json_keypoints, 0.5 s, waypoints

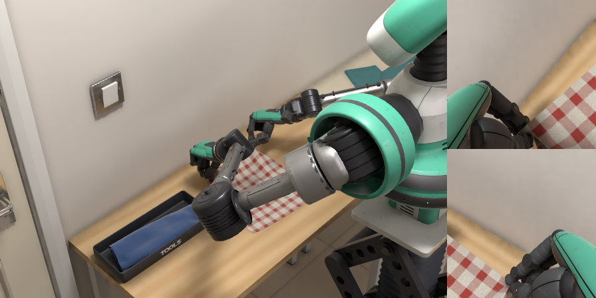R 546 -49 54, 16 35 -92, 96 17 23, 0, tips 16 42 122, 26 47 125, 5 41 122, -10 43 56, -22 42 51. L 544 138 57, 19 14 -97, -97 16 -17, 0, tips 14 -40 125, 22 -49 125, 6 -48 125, -10 -43 56, -22 -42 51. Base. Camera -503 1033 1227, 58 -53 -62, -69 -72 -3
{"right": {"points": [526.2, -90.9, 164.3, 536.2, -50.7, 51.2, 555.3, -47.3, 55.9], "thumb": [15.9, 42.0, 122.0], "index": [26.1, 46.8, 124.6], "middle": [5.3, 40.5, 122.1], "ring": [-10.1, 42.6, 55.7], "little": [-21.9, 41.7, 51.1]}, "left": {"points": [521.2, 121.3, 173.6, 534.5, 139.3, 55.3, 554.0, 136.0, 58.7], "thumb": [13.8, -39.8, 125.0], "index": [22.5, -49.5, 125.3], "middle": [6.3, -48.0, 125.1], "ring": [-10.1, -42.8, 55.7], "little": [-21.8, -41.9, 50.7]}, "base": [0.0, 0.0, 0.000]}

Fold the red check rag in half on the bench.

{"right": {"points": [556.9, -87.1, 133.0, 574.1, -49.4, 20.0, 592.8, -45.4, 25.9], "thumb": [17.6, 56.0, 115.4], "index": [20.3, 36.8, 120.2], "middle": [5.1, 36.0, 118.9], "ring": [-10.2, 42.8, 55.3], "little": [-21.4, 41.4, 51.5]}, "left": {"points": [551.7, 125.1, 142.1, 572.6, 140.0, 24.4, 591.7, 136.4, 29.1], "thumb": [17.5, -61.6, 116.4], "index": [20.1, -38.6, 120.5], "middle": [5.7, -40.5, 120.7], "ring": [-10.1, -42.7, 55.9], "little": [-21.4, -41.9, 50.7]}}
